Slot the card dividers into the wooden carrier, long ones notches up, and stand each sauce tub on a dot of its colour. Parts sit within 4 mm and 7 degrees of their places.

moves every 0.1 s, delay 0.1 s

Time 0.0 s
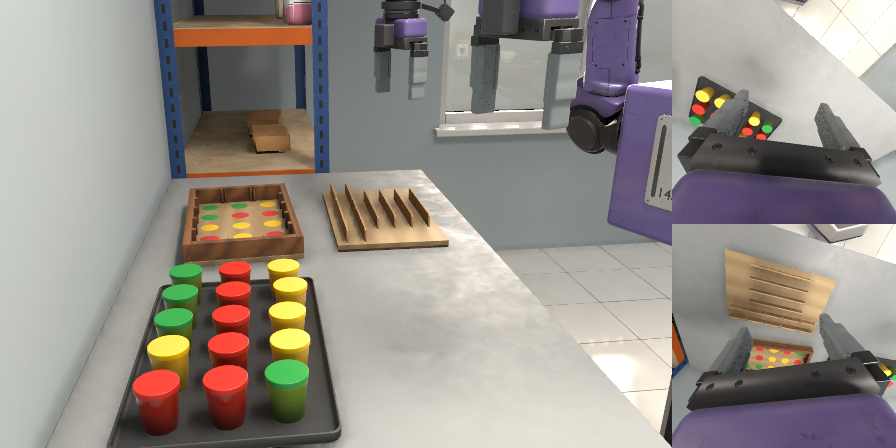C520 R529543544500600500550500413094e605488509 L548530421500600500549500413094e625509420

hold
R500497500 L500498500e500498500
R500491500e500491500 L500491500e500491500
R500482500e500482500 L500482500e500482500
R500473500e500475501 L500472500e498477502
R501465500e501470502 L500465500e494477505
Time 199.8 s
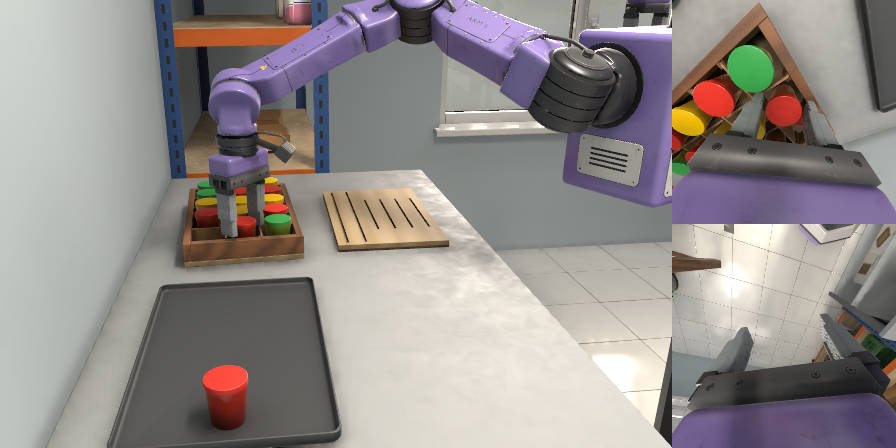C520 R678532631500600500415500447094e661464550 L460592504500600500443500418056e534505527

L501465486500498500500
L503463470500496500500e502481490
L505470452500495500500e497484485
L506481439500494499500e491488481
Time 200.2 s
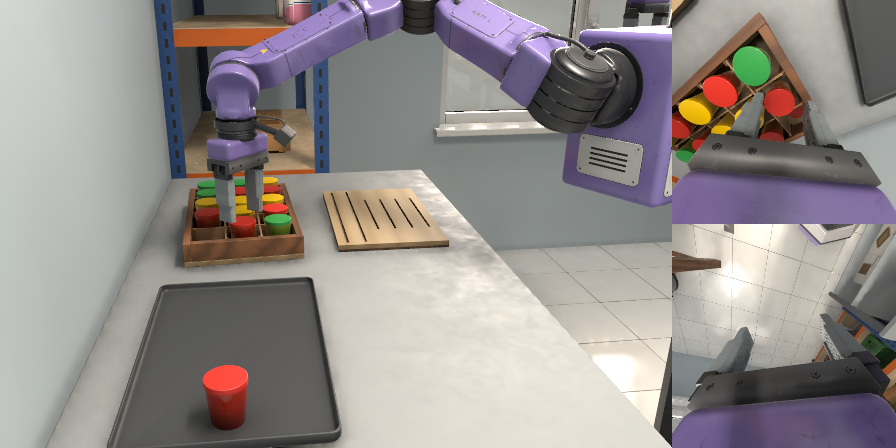C520 R679532631500600500415500447094e661464550 L460584501500600500444500417056e535500525

L507491431500493499500e486492476
L507496428500492499500e483495473
L508499426500492500500e481498471
L508500426500492500500e480499469
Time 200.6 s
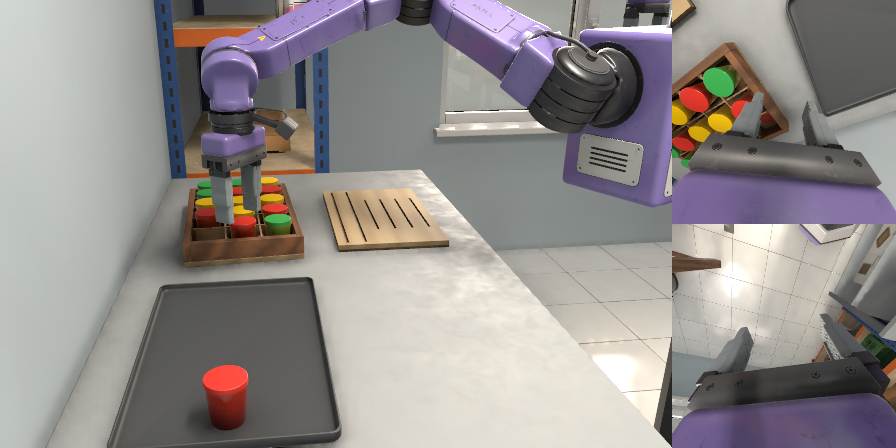C520 R678532631500600500415500447094e661464550 L462579481500600500450500413056e532497519

L508500426499492500500e480500467
L508500426499492500500e480502464
L508500426499492500500e481503461
L508500426500492500500e481505458
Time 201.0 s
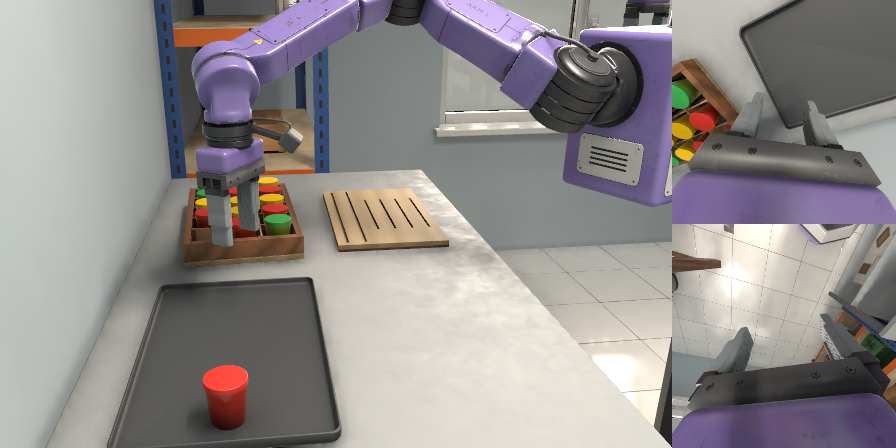C520 R679532631500600500415500447094e661464550 L464579459500600500457500410056e526497508

L508500426500492500500e482507456
L508500426500492500500
L508500426499492500500
L507500426499492501500
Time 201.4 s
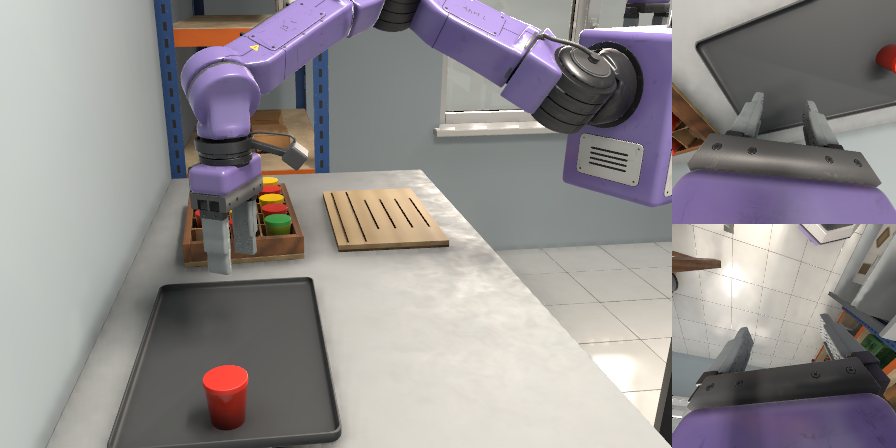C520 R678532631500600500415500447094e661464550 L466579436500600501465501406056e520498495

L507500426499492501500e490514447
L508500427499492500500e492517445
L508501429499493500500e495520445
L507503434500493500500e499521446
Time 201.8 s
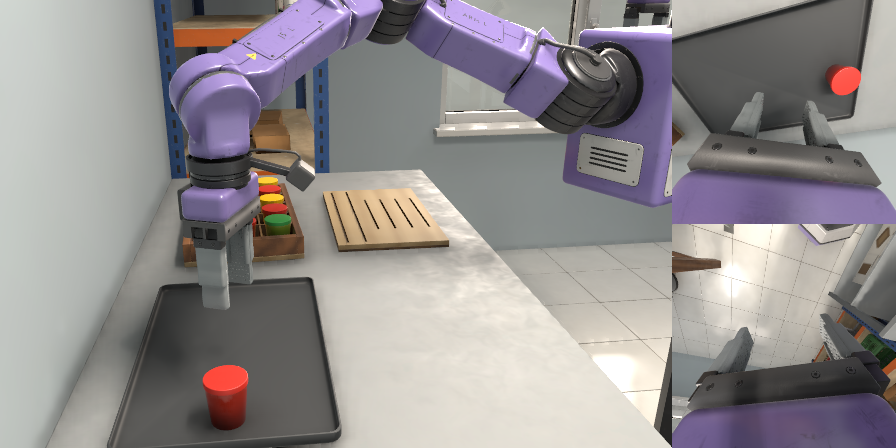C520 R678532631500600500415500447094e661464550 L468579416500600501472501404056e516502478

L506507444500494500500
L505511456499494500500
L503513472
L501513485499498501500
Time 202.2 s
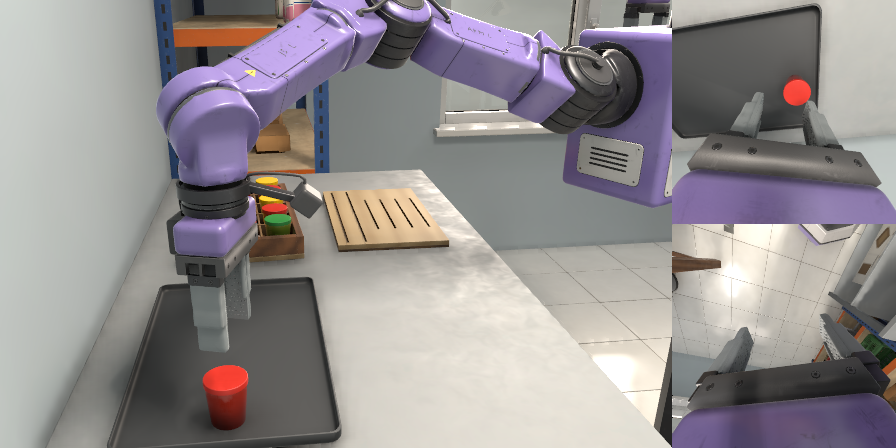C520 R678531631500600500415500447094e661464550 L471580394501600501480501402056e516508462

L500509494
hold
hold
hold
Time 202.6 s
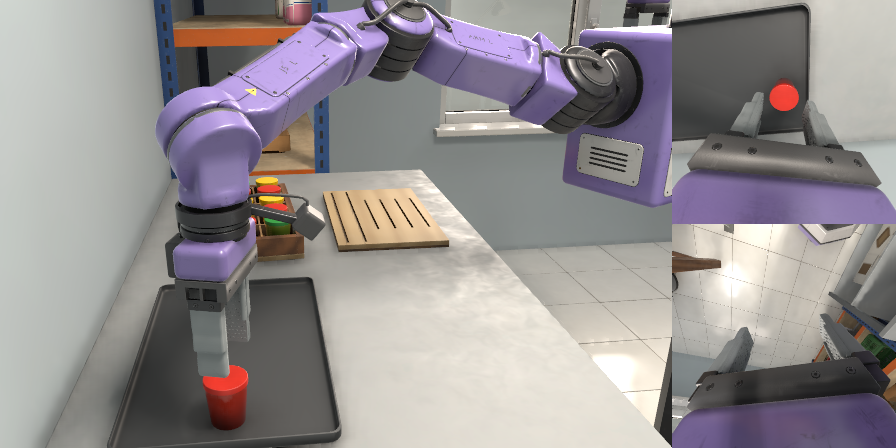C520 R678532631500600500415500447094e661464550 L471584391500600500482500402056e516511459

hold
L499508500
L499516500
L499523500
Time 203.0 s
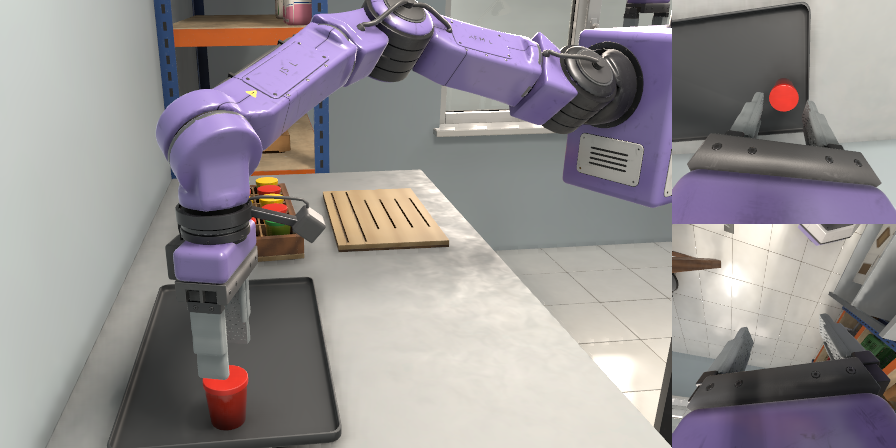C520 R679532631500600500415500447094e661464550 L471585391500600500482500402056e516511459

L499524500
L500520500
L500515500
hold
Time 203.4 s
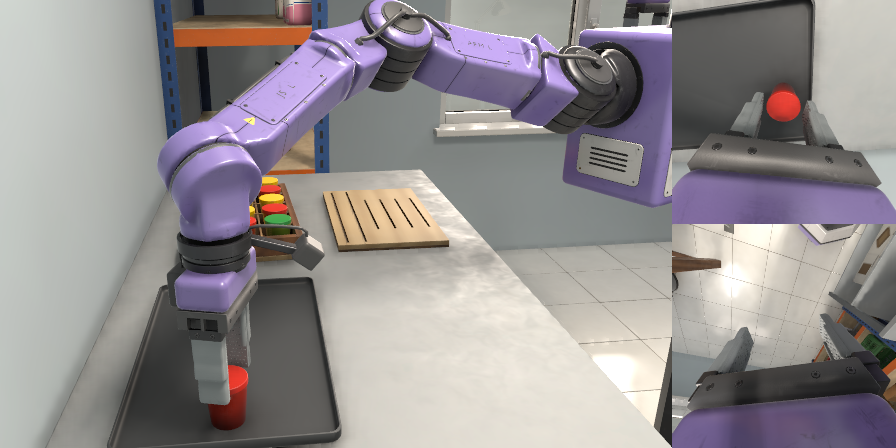C520 R678532631500600500415500447094e661464550 L470592391500600500482500402056e516514458

L500504500
hold
L501501500500500500486
hold
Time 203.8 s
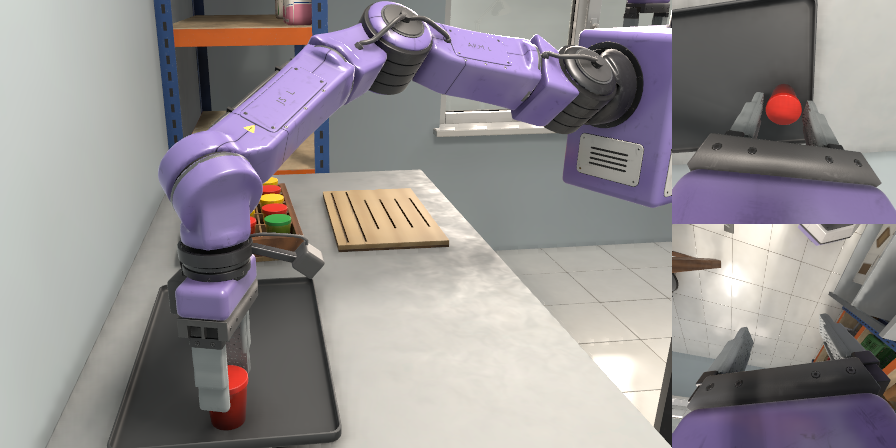C520 R678532631500600500415500447094e661464550 L470593391500600500482500402050e516515457

hold
L500500500
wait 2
L500487500
L500473500
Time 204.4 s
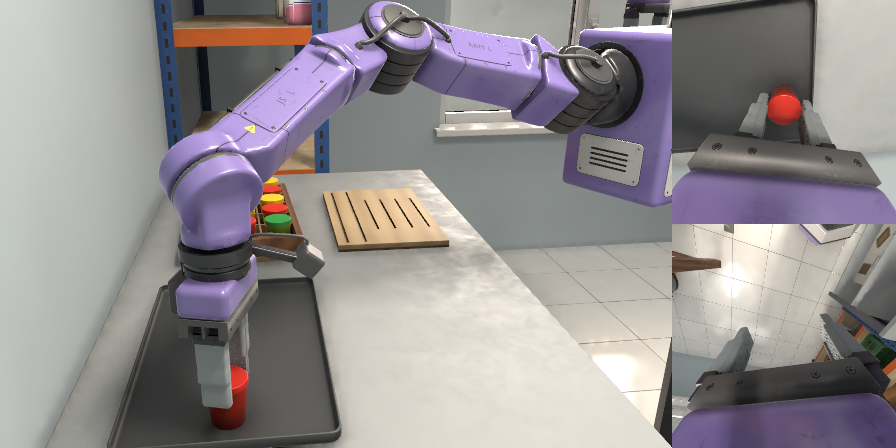C520 R678532631500600500415500447094e661464550 L470593391500600500482500402044e516515457

L499453502
L498442508
L495446526500503500500e501474526
L491458545500505500500e500474541
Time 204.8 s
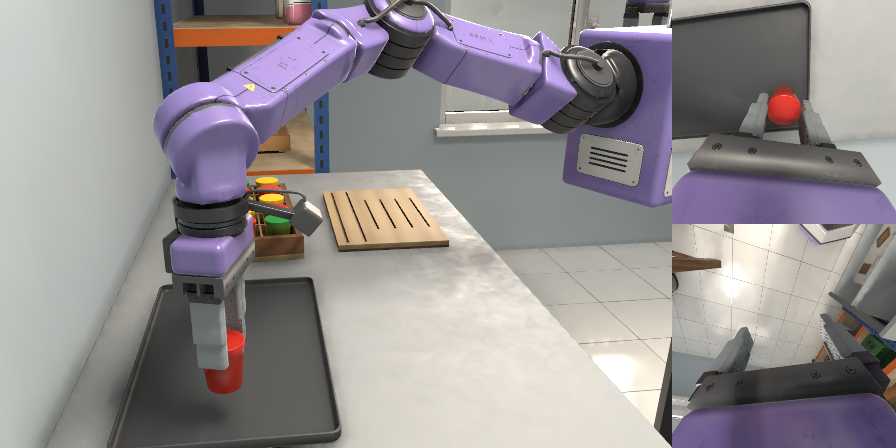C520 R678532631500600500415500447094e661464550 L470580392500600500482500402044e516510459

L486474562500507499500
L483487572500508499500
L483495576500508499500
L483499577500509500500e505488555
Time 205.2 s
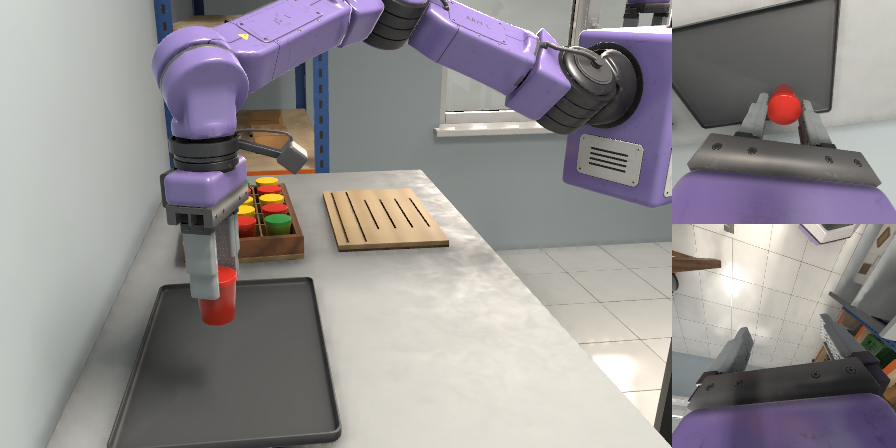C520 R678532631500600500415500447094e661464550 L467572406500600500476500403044e517502473

L484500577501509500500e507491553
L483500577501509500500e509494550
L483501578501509499500e510495545
L483501577500508499500e511497542
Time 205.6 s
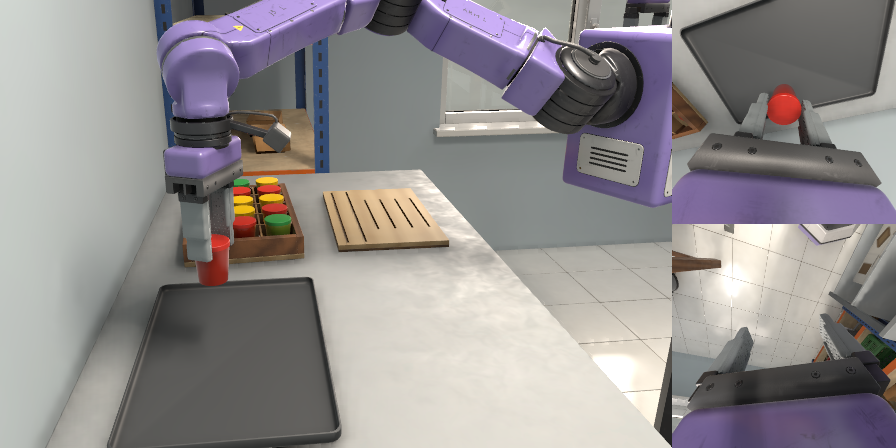C520 R678532631500600500415500447094e661464550 L461571433499600500466500406044e518499489

L483500577500509499500e512498539
L484500577500508500500e513499537
L483500577501509500500e512502533
L483500577501509500500e512503530
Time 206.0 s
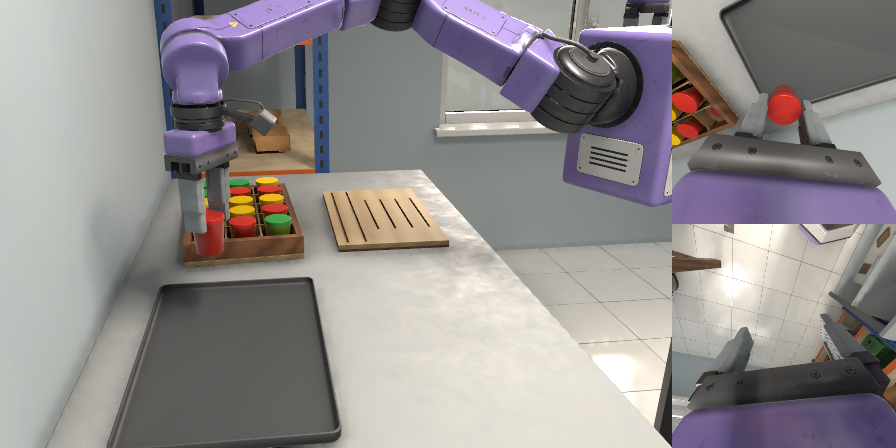C520 R678532631500600500415500447094e661464550 L455572457500600499458499409044e522498502

L483500577501509500500e510505526
L483500576500508500500e509506524
L484501574500507500500e507507520
L485502570500507500500e504510517
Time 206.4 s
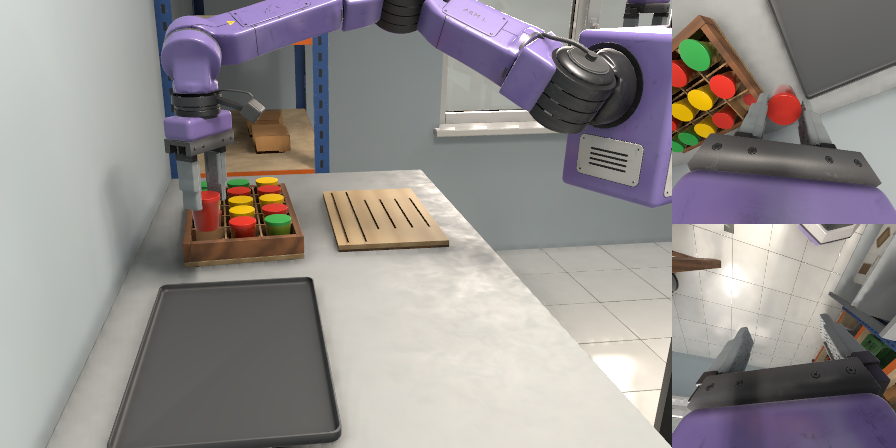C520 R678532631500600500415500447094e661464550 L451572477500600500450500413044e525499511

L487506561501507500500e502512513
L489509549501506500500
L493512533
L496513518
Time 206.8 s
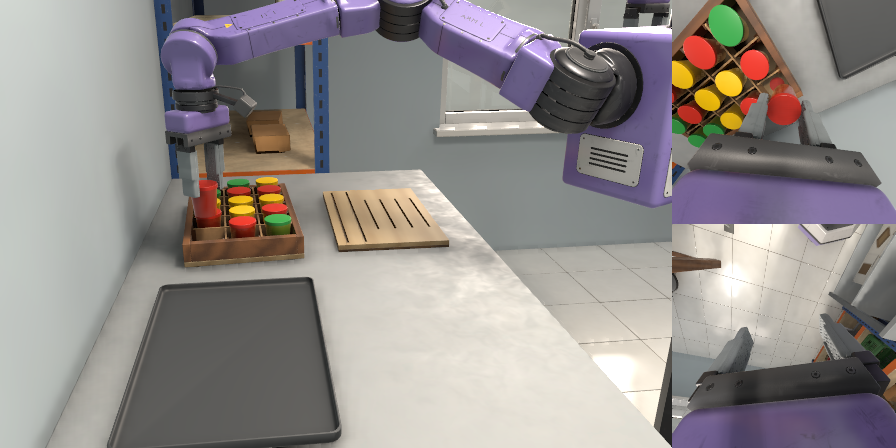C520 R678532631500600500415500447094e661464550 L446574498500600500444500417044e526503516

L499510507
hold
hold
hold
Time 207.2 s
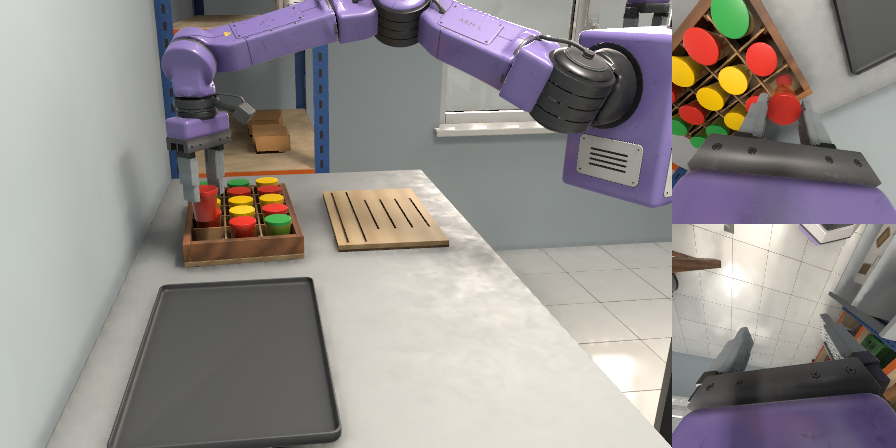C520 R678532631500600500415500447094e661464550 L445577501500600500443500418044e526505517

hold
L501509499500501500500
L501519499
L501530499
L501535499
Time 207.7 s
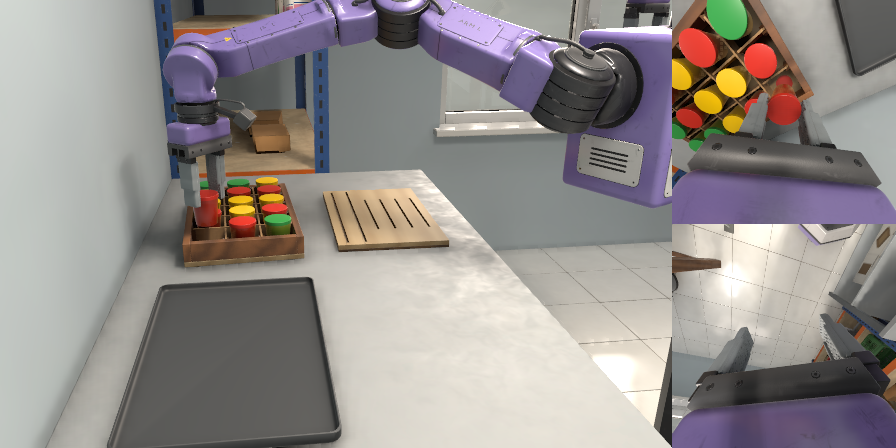C520 R679532631500600500415500447094e661464550 L446580501500600500442500418044e526506517

L500533500e497518505
L500528500
L500519500
L500512500500500501512
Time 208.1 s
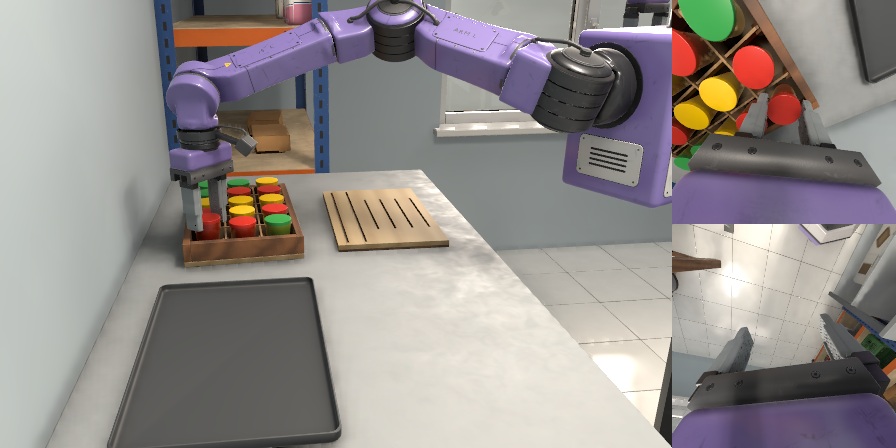C520 R678532631500600500415500447094e661464550 L446590501500600500442500418044e524511518

hold
hold
hold
hold
hold
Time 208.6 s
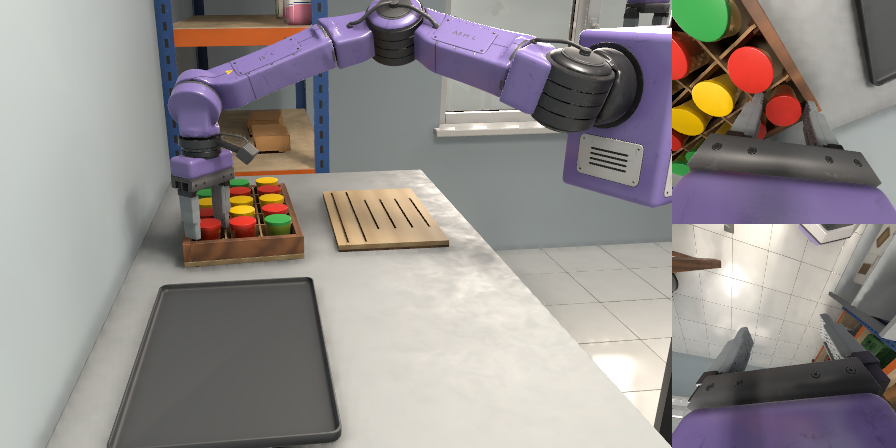C520 R678532631500600500415500447094e661464550 L446592501500600500442500418056e524513519

L500487500
L501474499
L506457493
L512446484e513468499
L519441475e517463499
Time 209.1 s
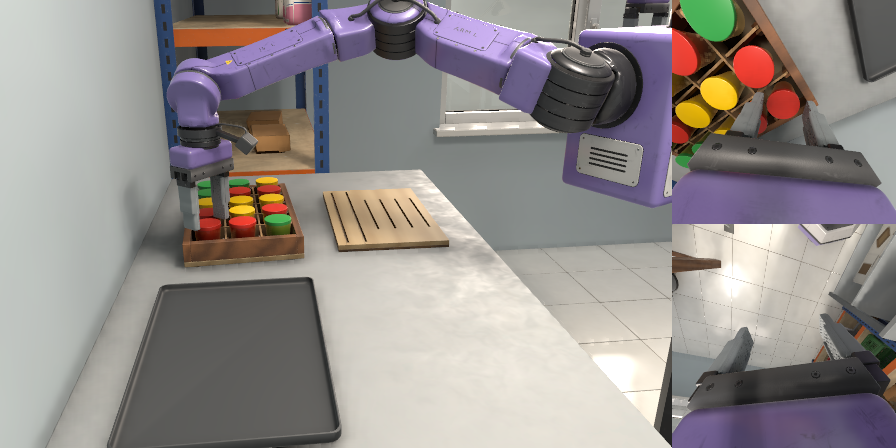C520 R678532631500600500415500447094e661464550 L446588501500600500442500419056e525509518

L524443468e519463498
L526449466e518466496
L525457467500500499500e516471495
L520466473
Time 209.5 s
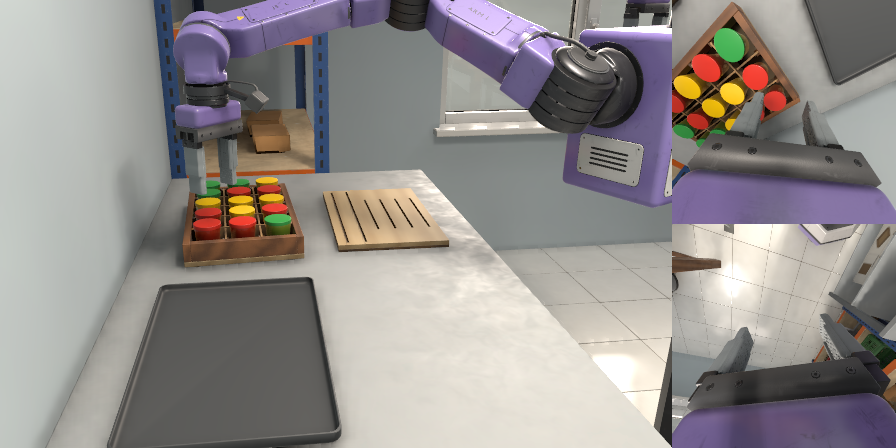C520 R679532631500600500415500447094e661464550 L452569493499600500442500418056e531498518

L515475480
L509485488
hold
hold
